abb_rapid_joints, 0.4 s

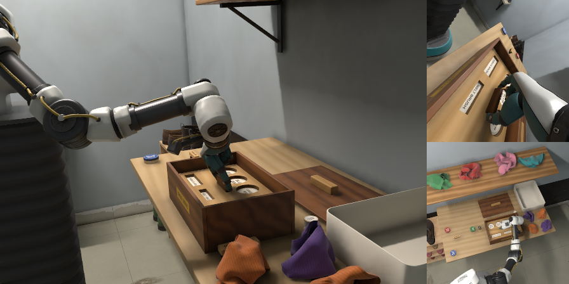R joints 34 36 67 71 -93 -104, 524 -410 92, 33 -1 -94, 1 100 0, 43, tips 16 8 125, 15 87 126, 6 45 63, -10 43 56, -22 42 51. Torso joints 378. Base. Camera 179 -1340 476, 32 91 -27, 94 -35 -6
MoveAbsJ [33.5,36.0,67.0,70.6,-92.9,-104.0], vmax, fine, tool0;
g_MoveTo 42.6;
Set_thumb [15.6,8.0,124.6];
Set_index [15.0,86.7,125.5];
Set_middle [6.3,44.6,63.0];
Set_ring [-10.0,43.4,55.8];
Set_little [-21.8,41.6,51.0];
Set_torso [378.4];
Set_base [0.0,0.0,0.0];

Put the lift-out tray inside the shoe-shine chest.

MoveAbsJ [33.7,35.9,66.9,70.5,-93.0,-103.8], vmax, fine, tool0;
g_MoveTo 27.8;
Set_thumb [15.6,38.0,119.6];
Set_index [18.0,55.7,120.5];
Set_middle [6.3,44.7,63.5];
Set_ring [-10.1,43.7,55.6];
Set_little [-21.4,41.6,51.0];
Set_base [-0.1,0.0,0.0];
